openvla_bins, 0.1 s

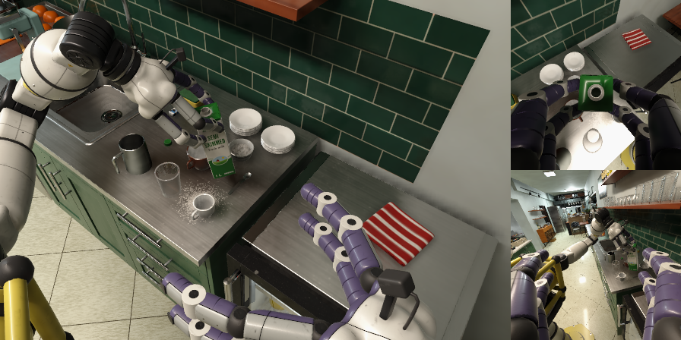R 0 107 498, -69 -42 59, 73 -41 55, 202, tips 29 -117 235, 29 116 235, -29 116 235, -29 -116 235. L -132 -125 990, 61 40 69, 26 72 -64, 59, tips 30 43 233, 29 -42 234, -29 -36 232, -29 36 232. Camera 910, 2 -67 -74

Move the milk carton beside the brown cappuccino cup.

128 128 128 128 128 128 255 128 128 128 128 128 128 128 128 128 128 128 128 124 132 130 128 128 128 56 128 128 128 128 128 128 128 128 128 128 128 128
